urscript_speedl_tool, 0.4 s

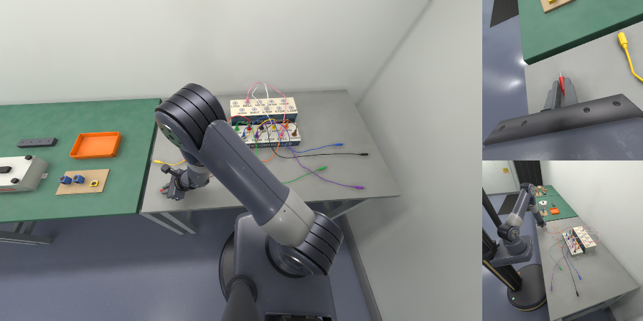R -315 723 272, -75 66 2, 2 0 100, 11. Base. Camera 739, 0 87 50, 100 0 0

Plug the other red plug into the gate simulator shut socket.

speedl(in_tool([0.055, 0.046, -0.107, 0.01, -0.19, 0.00]), a=5)
rq_move(254)
set_base([0.000, 0.000, 0.000])
